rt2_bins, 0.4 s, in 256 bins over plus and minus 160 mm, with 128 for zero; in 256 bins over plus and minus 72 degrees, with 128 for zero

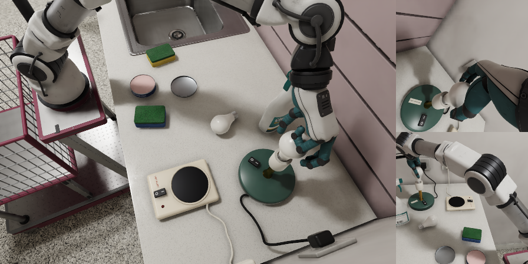R 754 -674 219, -23 -2 -97, 11 -99 -1, 66, tips 15 6 124, 24 87 126, 6 87 125, -10 41 61. Camera 471 -778 657, 22 42 -88, 91 -41 3

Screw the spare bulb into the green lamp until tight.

0 128 129 127 128 128 207 80 128 128 128 128 128 128 128 128 128 128 127 130
